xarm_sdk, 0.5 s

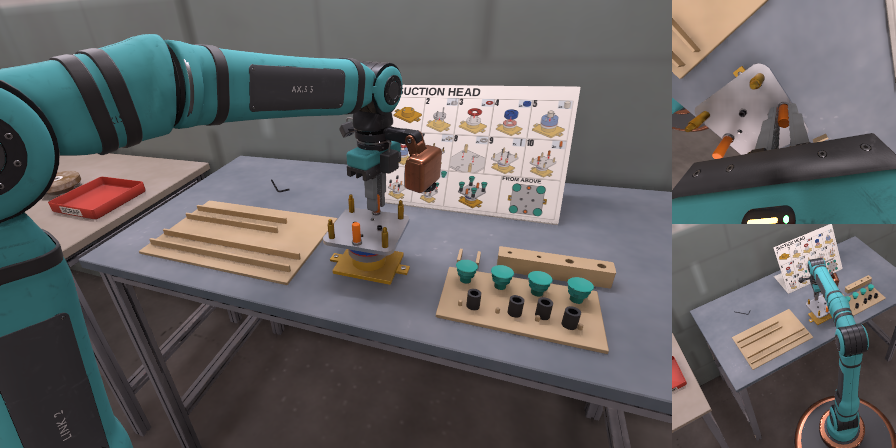R 674 -76 935, 0 0 -100, 99 -11 0, 14. Camera 60 -453 1315, 68 53 -51, 58 -81 -8
arm.set_servo_cartesian([674.2, -75.9, 935.4, -180.0, 0.0, 83.7])
arm.set_gripper_position(106)

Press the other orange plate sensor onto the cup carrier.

arm.set_servo_cartesian([674.2, -75.7, 925.3, -180.0, 0.0, 83.6])
arm.set_gripper_position(0)
